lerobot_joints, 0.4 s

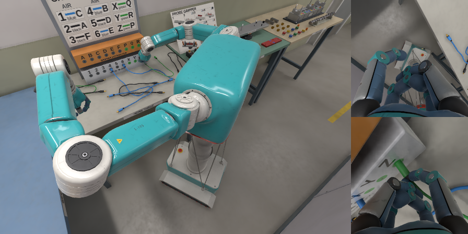R joints 68 44 -69 89 -136 85 90, 594 -248 899, 48 -28 -83, -73 41 -55, 0, tips 0 16 97, 8 0 121, 0 -16 73, -7 0 120. L joints 91 99 -71 114 -71 85 17, 404 398 1115, 19 -7 -98, 92 -33 20, 0, tips 0 -17 97, 15 0 123, 0 15 72, -15 0 123. Torso joints 447. Base. Camera -91 602 1597, 27 -56 -78, -89 -46 1
{"right_j1.pos": 68.0, "right_j2.pos": 43.6, "right_j3.pos": -68.7, "right_j4.pos": 89.5, "right_j5.pos": -135.7, "right_j6.pos": 84.7, "right_j7.pos": 90.5, "right_grip.pos": 0, "right_thumb_x.pos": 0.0, "right_thumb_y.pos": 16.3, "right_thumb_z.pos": 96.8, "right_index_x.pos": 7.7, "right_index_y.pos": 0.0, "right_index_z.pos": 121.2, "right_middle_x.pos": 0.0, "right_middle_y.pos": -15.6, "right_middle_z.pos": 72.8, "right_ring_x.pos": -7.4, "right_ring_y.pos": 0.0, "right_ring_z.pos": 120.4, "left_j1.pos": 90.6, "left_j2.pos": 98.7, "left_j3.pos": -71.1, "left_j4.pos": 114.4, "left_j5.pos": -71.4, "left_j6.pos": 85.1, "left_j7.pos": 17.3, "left_grip.pos": 0, "left_thumb_x.pos": 0.0, "left_thumb_y.pos": -16.6, "left_thumb_z.pos": 96.9, "left_index_x.pos": 15.1, "left_index_y.pos": 0.0, "left_index_z.pos": 122.8, "left_middle_x.pos": 0.0, "left_middle_y.pos": 15.4, "left_middle_z.pos": 72.5, "left_ring_x.pos": -15.2, "left_ring_y.pos": 0.0, "left_ring_z.pos": 122.9, "t1.pos": 446.7, "forward.pos": 0.0, "left.pos": 0.0, "turn_left.pos": 0.0}

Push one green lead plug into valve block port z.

{"right_j1.pos": 67.8, "right_j2.pos": 43.8, "right_j3.pos": -68.7, "right_j4.pos": 90.6, "right_j5.pos": -136.5, "right_j6.pos": 85.4, "right_j7.pos": 91.4, "right_grip.pos": 0, "right_thumb_x.pos": 0.0, "right_thumb_y.pos": 23.4, "right_thumb_z.pos": 84.5, "right_index_x.pos": -5.0, "right_index_y.pos": 0.0, "right_index_z.pos": 114.0, "right_middle_x.pos": 0.0, "right_middle_y.pos": -16.7, "right_middle_z.pos": 77.7, "right_ring_x.pos": 6.0, "right_ring_y.pos": 0.0, "right_ring_z.pos": 111.9, "left_j1.pos": 90.6, "left_j2.pos": 98.7, "left_j3.pos": -71.1, "left_j4.pos": 114.5, "left_j5.pos": -71.4, "left_j6.pos": 85.1, "left_j7.pos": 17.3, "left_grip.pos": 0, "left_thumb_x.pos": 0.0, "left_thumb_y.pos": -23.0, "left_thumb_z.pos": 84.2, "left_index_x.pos": 14.9, "left_index_y.pos": 0.0, "left_index_z.pos": 122.8, "left_middle_x.pos": 0.0, "left_middle_y.pos": 16.7, "left_middle_z.pos": 77.9, "left_ring_x.pos": -14.9, "left_ring_y.pos": 0.0, "left_ring_z.pos": 122.7, "t1.pos": 446.7, "forward.pos": 0.0, "left.pos": 0.0, "turn_left.pos": 0.0}
